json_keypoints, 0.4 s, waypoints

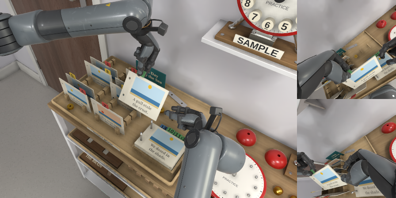R 620 -120 187, -13 97 -23, 85 -2 -53, 17, tips 16 30 124, 25 64 125, 6 64 125, -13 40 67. L 640 25 248, -49 -5 -87, -87 -11 49, 0, tips 17 -40 123, 24 -53 125, 6 -53 124, -13 -42 57. Base. Camera 252 -340 727, 50 43 -75, 67 -74 2
{"right": {"points": [634.7, -235.6, 214.1, 603.8, -119.4, 196.6, 635.5, -120.0, 176.8], "thumb": [16.3, 30.1, 123.9], "index": [25.1, 64.1, 124.8], "middle": [5.6, 63.9, 124.8], "ring": [-13.1, 40.0, 66.5]}, "left": {"points": [698.0, 31.6, 352.9, 631.0, 24.1, 253.1, 648.3, 26.2, 243.4], "thumb": [16.8, -40.3, 122.8], "index": [24.0, -53.0, 124.8], "middle": [5.6, -53.1, 123.8], "ring": [-13.5, -41.9, 57.0]}, "base": [0.0, 0.0, 0.000]}

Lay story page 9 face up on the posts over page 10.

{"right": {"points": [637.5, -224.7, 214.5, 605.6, -108.4, 200.0, 638.6, -107.6, 182.3], "thumb": [16.3, 29.9, 123.9], "index": [24.9, 64.2, 124.8], "middle": [5.6, 64.0, 125.1], "ring": [-13.1, 40.0, 66.7]}, "left": {"points": [698.3, 31.9, 353.0, 631.0, 24.4, 253.3, 648.7, 26.5, 243.3], "thumb": [21.8, -70.6, 107.1], "index": [22.0, -34.9, 116.0], "middle": [5.6, -38.3, 115.1], "ring": [-13.2, -41.2, 57.5]}}
